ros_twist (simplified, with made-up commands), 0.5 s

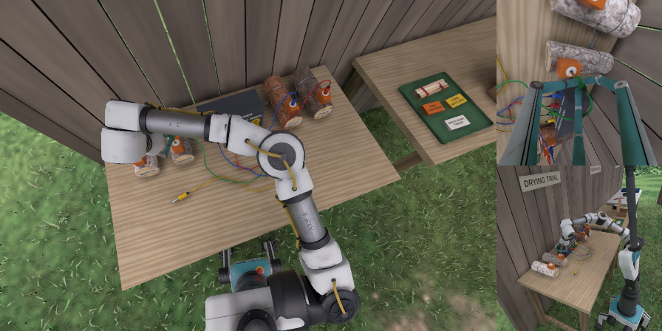R 646 219 183, 54 -8 -84, 84 -4 54, 12, tips 0 -9 198, 13 6 199, -13 5 200. Base. Camera 241 -10 846, 35 -5 -93, -15 -99 0

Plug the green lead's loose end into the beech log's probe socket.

twist: {linear: {x: -0.002, y: 0.000, z: -0.030}, angular: {x: 0.00, y: 0.00, z: 0.00}}
gripper: {position: 0.000}
thumb: {thumb_x: 0.000, thumb_y: 0.000, thumb_z: 0.000}
index: {index_x: 0.000, index_y: 0.000, index_z: 0.000}
middle: {middle_x: 0.000, middle_y: 0.000, middle_z: 0.000}
cmd_vel: {linear: {x: 0.000, y: 0.000}, angular: {z: 0.000}}
